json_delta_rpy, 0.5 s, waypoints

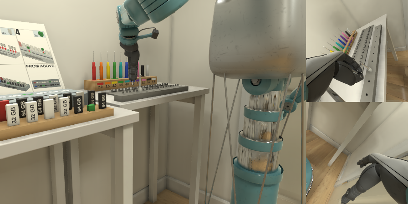R 151 -290 570, 1 0 -100, 100 1 1, 96, tips 15 -12 123, 21 106 124, 4 106 125. L 329 333 883, -1 0 -100, -85 52 1, 5, tips 16 -38 124, 23 -57 124, 6 -58 125. Base. Camera -417 802 962, 78 -59 -19, -60 -80 2

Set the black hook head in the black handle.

{"right": {"position": {"x": 0.1, "y": -0.1, "z": -0.5}, "rotation": {"roll": 0.1, "pitch": 0.4, "yaw": -0.5}, "thumb": {"thumb_x": 0.0, "thumb_y": 0.1, "thumb_z": 0.0}, "index": {"index_x": 0.0, "index_y": -0.1, "index_z": 0.0}}, "left": {"position": {"x": 85.2, "y": -74.7, "z": 44.0}, "rotation": {"roll": -0.3, "pitch": -0.4, "yaw": 4.3}, "grip": 0.00, "thumb": {"thumb_x": -1.0, "thumb_y": -8.5, "thumb_z": -2.5}, "index": {"index_x": -0.3, "index_y": 3.5, "index_z": -1.0}, "middle": {"middle_x": -0.3, "middle_y": 4.4, "middle_z": -2.4}}, "base": {"forward": -0.2, "left": 0.4, "turn_left": 0.0}}
